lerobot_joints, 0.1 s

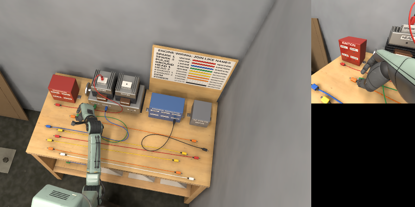R joints -18 15 101 23 -70 16, 620 314 79, -7 53 -84, 97 24 8, 9, tips 19 36 149, 21 76 150, 8 53 89, -14 49 80. Torso joints 588. Base. Camera 36 -247 1746, 43 8 -90, 30 -95 6
{"j1.pos": -18.3, "j2.pos": 14.7, "j3.pos": 101.0, "j4.pos": 23.5, "j5.pos": -70.0, "j6.pos": 15.5, "grip.pos": 8, "thumb_x.pos": 19.1, "thumb_y.pos": 36.3, "thumb_z.pos": 148.7, "index_x.pos": 20.7, "index_y.pos": 75.9, "index_z.pos": 150.4, "middle_x.pos": 8.3, "middle_y.pos": 52.7, "middle_z.pos": 89.0, "ring_x.pos": -13.6, "ring_y.pos": 48.5, "ring_z.pos": 79.5, "t1.pos": 588.0, "forward.pos": 0.0, "left.pos": 0.0, "turn_left.pos": 0.0}

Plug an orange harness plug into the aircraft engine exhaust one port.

{"j1.pos": -19.9, "j2.pos": 13.9, "j3.pos": 99.0, "j4.pos": 22.4, "j5.pos": -68.0, "j6.pos": 25.6, "grip.pos": 8, "thumb_x.pos": 19.0, "thumb_y.pos": 36.4, "thumb_z.pos": 148.6, "index_x.pos": 21.0, "index_y.pos": 76.3, "index_z.pos": 150.8, "middle_x.pos": 8.3, "middle_y.pos": 52.7, "middle_z.pos": 89.2, "ring_x.pos": -13.6, "ring_y.pos": 48.5, "ring_z.pos": 79.6, "t1.pos": 588.0, "forward.pos": 0.1, "left.pos": 0.0, "turn_left.pos": 0.0}
